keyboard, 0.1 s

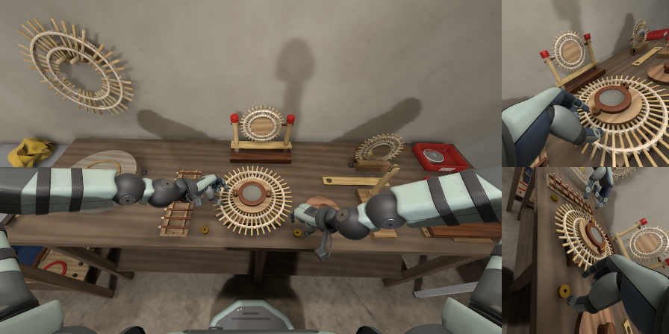R 149 586 247, 0 100 0, -64 0 77, 25, tips 13 13 104, 13 66 105, 5 36 63, -8 34 56. L -88 543 331, 52 85 -8, -25 6 -97, 23, tips 13 -15 105, 13 -64 106, 5 -37 62, -9 -34 56. Base. Head 0 50. Camera 649, 0 77 64, 100 0 0

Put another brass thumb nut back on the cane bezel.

R> a1 f1 s1 x1 L> a6 s7 i1 e2 j3
